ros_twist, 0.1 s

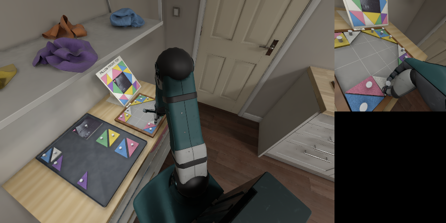R 492 -111 40, -5 31 -95, 74 -63 -24, 7, tips 15 31 125, 15 62 125, 6 44 71. Base. Camera 4 129 769, 54 -37 -76, -56 -83 0

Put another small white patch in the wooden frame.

twist: {linear: {x: 0.000, y: 0.000, z: 0.000}, angular: {x: 0.00, y: 0.00, z: 0.00}}
gripper: {position: 0.013}
thumb: {thumb_x: -0.001, thumb_y: 0.012, thumb_z: -0.001}
index: {index_x: 0.000, index_y: 0.000, index_z: 0.000}
middle: {middle_x: 0.000, middle_y: 0.000, middle_z: 0.000}
cmd_vel: {linear: {x: 0.000, y: 0.000}, angular: {z: 0.00}}
